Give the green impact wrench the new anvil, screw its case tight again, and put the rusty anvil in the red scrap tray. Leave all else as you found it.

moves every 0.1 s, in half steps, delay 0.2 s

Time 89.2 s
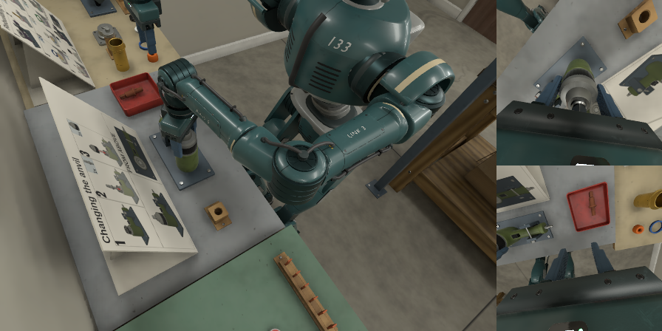C557 R453631426500600500445500583045e473586498 L483657366500600500465500406068e538600315

hold
L500496500
L502476501
L502450501
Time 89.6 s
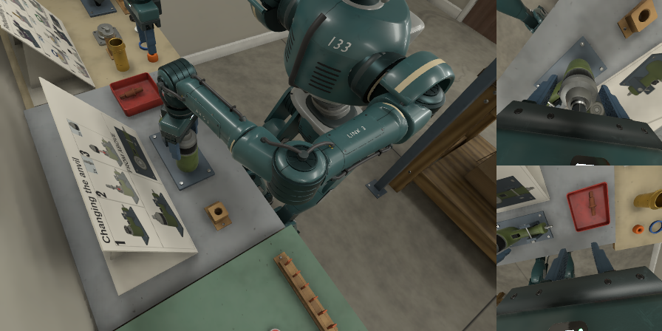C557 R453631426500600500445500583045e473586498 L483657366500600500465500406080e538600315

L500426500
L501412498e504448500
L510410494500498500500
L523414488500494500500
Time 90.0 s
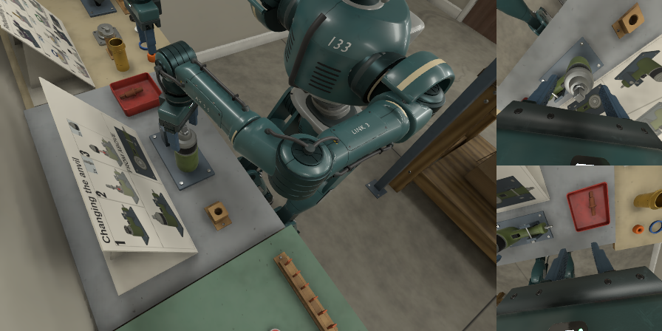C557 R453631426500600500445500583045e473586498 L483645367500600500465500406080e538595315

L547436475500488500500
L568460463500482500500
L578478458501480498500
L574484460499480497500e556490449
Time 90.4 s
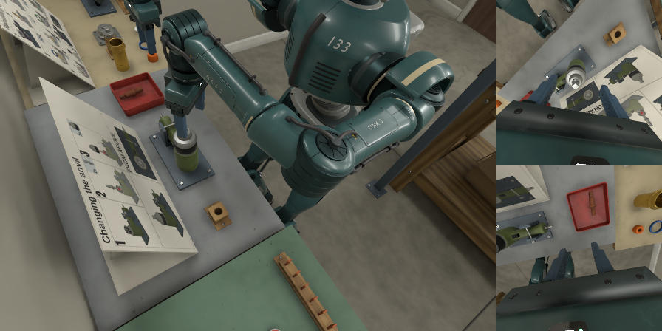C557 R453631426500600500445500583045e473586498 L490629363499600500470500404080e542586312

L559488470499484497500e546492462
L540492479500488500500e533494475
L519498491
L506500497
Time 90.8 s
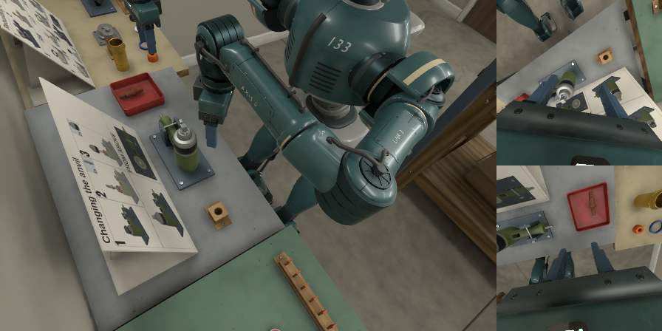C557 R453631426500600500445500583045e473586498 L505626356500600500483500401080e553584301

hold
hold
hold
hold
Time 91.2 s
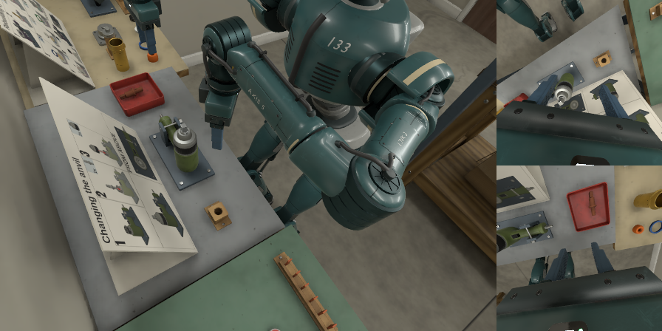C557 R453631426500600500445500583045e473586498 L506626355500600500484500401080e556584300

hold
hold
hold
hold
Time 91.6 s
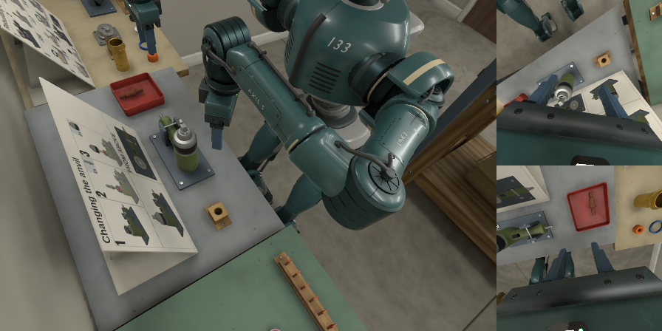C557 R453631426500600500445500583045e473586498 L506626355500600500484500401080e556584300

hold
hold
hold
hold
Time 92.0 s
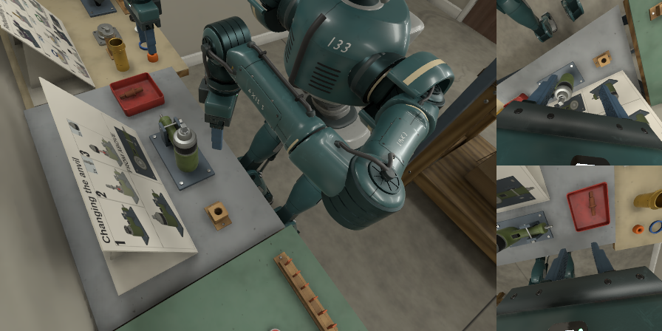C557 R453631426500600500445500583045e473586498 L506626355500600500484500401080e556584300

done
